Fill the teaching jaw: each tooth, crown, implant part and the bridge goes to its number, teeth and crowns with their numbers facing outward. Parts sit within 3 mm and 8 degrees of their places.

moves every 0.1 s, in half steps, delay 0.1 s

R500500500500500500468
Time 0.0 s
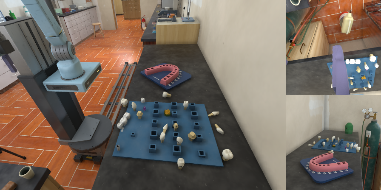C538 R382558354500600500512500599072e371486432

R507502502
R518506505
R539514509497502500500
R561524514
R578530517496504499500
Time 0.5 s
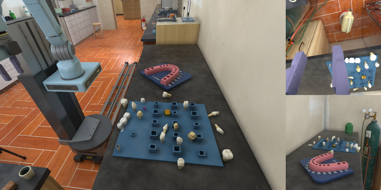C538 R388560356500600499513501599040e373486432

R590536518494504500500
R599542521494504500500
R603548523494504500500
R600554523494504500500
R600558523493504498500
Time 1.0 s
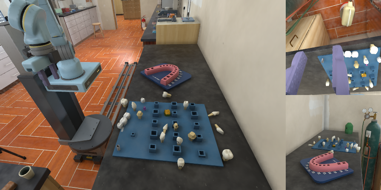C538 R414572361500600494517506598040e381488431

R599562521494504497500
R599564521496504499500
R594566520494504500500
R593572521493504498500
R589572520
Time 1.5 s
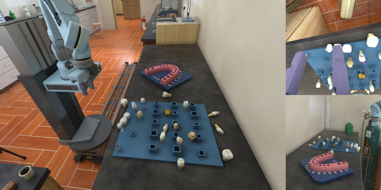C538 R441590367500599489521511597040e397494426

R586568520496502499500
R568556515496504499500
R546540513496502499500
R524520505
hold
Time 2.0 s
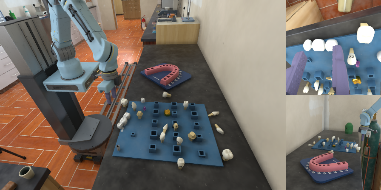C538 R459605371501599485523514596040e413503423

hold
hold
R501500499
R504498487499500501500
R506494472496500501500
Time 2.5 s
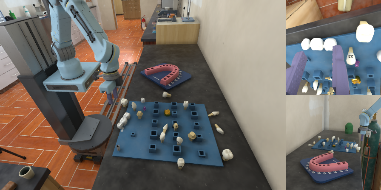C538 R460605371501599485523514596040e414504423

R513490448493500501500
R519486425491500503500
R525488406490500504500
R527492396489498503500
R531500386486498503500
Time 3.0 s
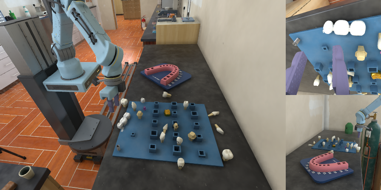C538 R465602352499597477522522595040e418511417

R533508382486498503500
R530514393487500504500
R527518401487500504500
R524518421489498503500
R516516442493498501500
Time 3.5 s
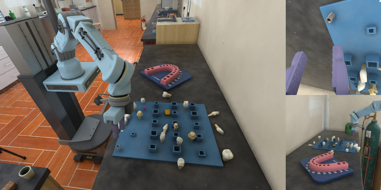C538 R473605323495594466520534592040e426533402

R508508468
R503504489497500500500
hold
hold
R506498509501508496500
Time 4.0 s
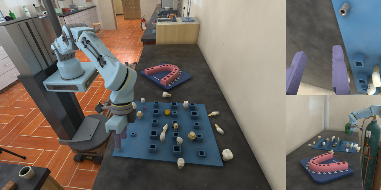C538 R475606317495593464519536591040e428543398

R512494521504516493500
R523488541506526489500
R532484558509538486500
R540482573510550485500
R545484581512558483500
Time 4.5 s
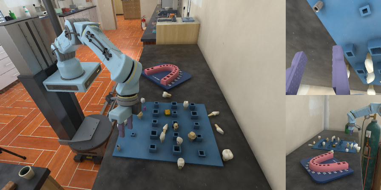C538 R481603327496595470545528585040e430540402

R547488586512560483500
R550490591514562483500
R548496593516564485500
R550502594514566486500e523488539
R550508594514566489500
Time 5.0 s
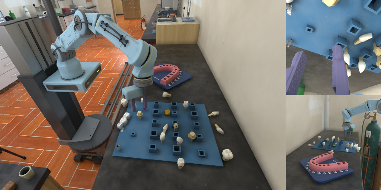C538 R494601352498599484589509546040e438534414

R551514593516566490500
R548518587514562495500
R543518581513556496500
R533514560511542497500
R521510538509528497500
